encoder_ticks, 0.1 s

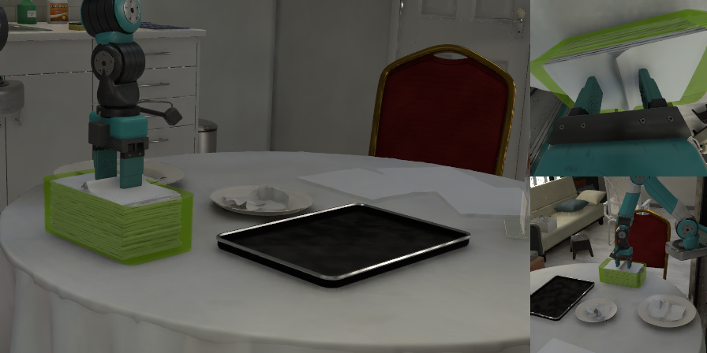R joints 27 35 134 0 11 -73, 522 -249 856, 0 0 -100, 72 -70 0, 58. Torso joints 678. Camera 768 -1665 1193, 0 97 -22, 100 1 4
2357,2451,3568,2047,2170,1218,58,678

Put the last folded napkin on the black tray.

2357,2460,3567,2047,2163,1218,58,678
